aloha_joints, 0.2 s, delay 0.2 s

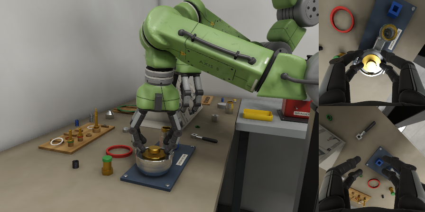R joints -38 -49 70 97 109 161 17, 279 -43 128, 0 0 -100, -63 77 0, 50, tips 18 -33 146, 18 33 147, -18 33 147, -18 -33 147. L joints -5 -51 49 112 140 131 161, 297 148 72, 8 -14 -99, -93 -37 -2, 39, tips 18 28 147, 18 -27 146, -18 -28 148, -18 28 149. Torso joints 791. Base. Camera 107 659 287, 33 -92 -22, -94 -34 3
[-0.079, -0.896, 0.853, 1.955, 2.442, 2.290, 2.804, 0.31, 0.018, 0.028, 0.147, 0.018, -0.027, 0.146, -0.018, -0.028, 0.148, -0.018, 0.028, 0.149, -0.658, -0.863, 1.220, 1.686, 1.904, 2.803, 0.303, 0.39, 0.018, -0.033, 0.146, 0.018, 0.033, 0.147, -0.018, 0.033, 0.147, -0.018, -0.033, 0.147, 0.791, 0.000, 0.000, 0.000]

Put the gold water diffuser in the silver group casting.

[-0.077, -0.895, 0.850, 1.954, 2.445, 2.285, 2.804, 0.31, 0.018, 0.028, 0.147, 0.018, -0.027, 0.146, -0.018, -0.027, 0.147, -0.018, 0.021, 0.145, -0.658, -0.862, 1.222, 1.683, 1.903, 2.804, 0.303, 0.39, 0.018, -0.033, 0.146, 0.018, 0.033, 0.147, -0.018, 0.033, 0.147, -0.018, -0.033, 0.147, 0.791, 0.000, 0.000, 0.000]
